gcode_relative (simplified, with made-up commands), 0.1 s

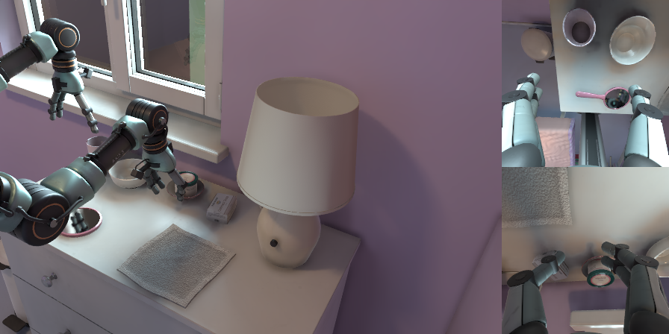R 635 -229 91, 22 -2 -98, 4 100 -1, 54, tips 0 -39 145, 12 32 147, -12 31 146. L 639 92 198, 0 0 -100, 0 -100 0, 126, tips 0 75 145, 12 -74 147, -12 -74 147. Camera -65 -816 728, 76 38 -52, 48 -87 6

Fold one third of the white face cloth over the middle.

T1 G91 G1 X-19.6 Y-5.7 Z-1.9 A0.0 B2.2 C0.0 S33.2
T1 M100 (thumb) 0.0 2.3 0.0
T1 M100 (index) 0.0 -3.6 0.0
T1 M100 (middle) 0.0 -2.4 0.0
